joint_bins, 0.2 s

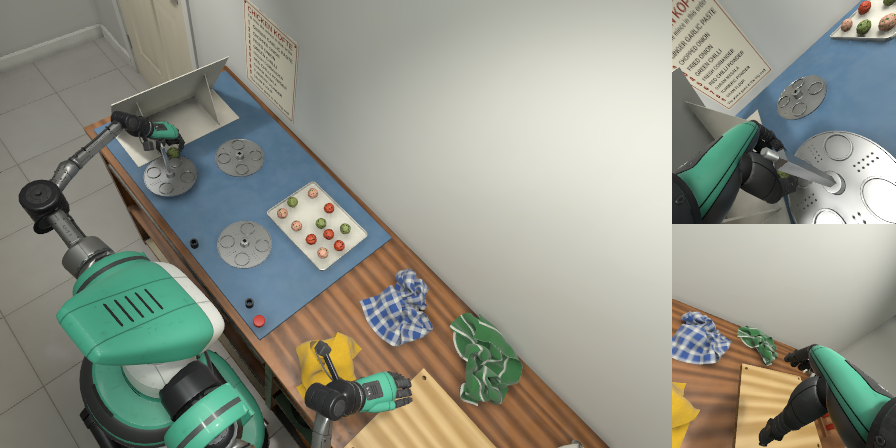R joints 107 98 -49 134 -102 98 -127, 378 -387 304, 21 -11 -97, 88 -41 24, 96, tips 15 -12 123, 21 106 124, 4 106 125, -13 107 122, -28 104 102. L joints 78 102 -70 81 113 -56 -30, 435 628 91, 2 -1 -100, -100 8 -2, 19, tips 15 -24 124, 15 -70 125, 7 -45 63, -10 -43 56, -22 -42 51. Torso joints 205. Base. Camera 67 -382 1354, 42 31 -85, 74 -66 13

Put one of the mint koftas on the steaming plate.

128 128 128 128 128 128 128 255 128 128 128 128 128 128 128 128 128 128 128 128 128 128 128 128 129 127 129 129 129 127 9 128 128 128 128 128 128 128 128 128 128 128 128 128 128 128 128 128 128 128
